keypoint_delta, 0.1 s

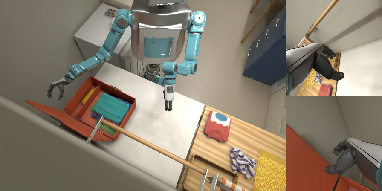R -565 970 422, -17 38 -91, -97 9 22, 54, tips 15 12 124, 21 81 125, 4 82 125. L 154 901 355, 1 98 -17, -8 17 98, 65, tips 15 -7 124, 21 -87 125, 4 -87 125. Base. Camera 1278, 1 91 41, 100 -2 0

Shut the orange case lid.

R514517508490520506484517518t500500500i500500500m500500500 L500500500t500500500i500500500m500499500 B500500500
